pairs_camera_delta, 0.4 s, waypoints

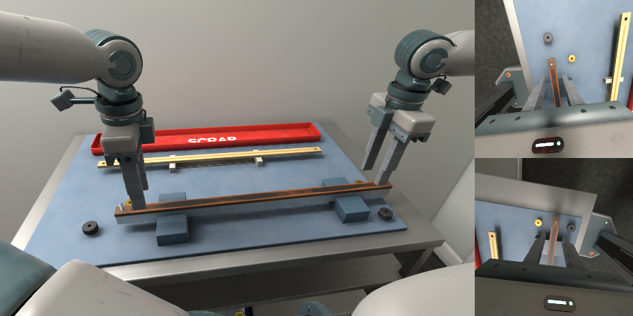R 311 32 622, -3 82 58, 18 57 -80, 44. L -191 70 538, -4 82 58, -18 -57 80, 44. Base. Camera 479, 3 -82 -58

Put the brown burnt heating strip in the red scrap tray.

R: position x=-1 y=+26 z=+19 | L: position x=-1 y=+27 z=+18 | base forward=+0 left=+0 turn_left=+0.0
